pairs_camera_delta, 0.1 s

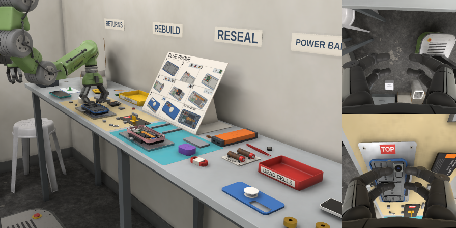R -357 -46 1776, 8 98 17, 81 -16 56, 22, tips 18 -19 131, 18 19 131, -18 18 130, -18 -17 130. L -866 -171 2090, 0 96 28, 58 23 -78, 35, tips 18 26 130, 18 -25 130, -18 -25 130, -18 25 131. Base. Camera 485, 0 -96 -28

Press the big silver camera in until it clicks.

R: position x=+1 y=-3 z=-1 rotation rx=-1.1 ry=+0.3 rz=-0.9 grip=+1 thumb thumb_x=+0 thumb_y=+0 thumb_z=+0 index index_x=+0 index_y=+1 index_z=+0 middle middle_x=+0 middle_y=+0 middle_z=+0 ring ring_x=+0 ring_y=-2 ring_z=+1 | L: position x=+0 y=+0 z=+0 thumb thumb_x=+0 thumb_y=+0 thumb_z=+0 index index_x=+0 index_y=+0 index_z=+0 middle middle_x=+0 middle_y=+0 middle_z=+0 ring ring_x=+0 ring_y=+1 ring_z=+0 | base forward=+0 left=+0 turn_left=+0.0
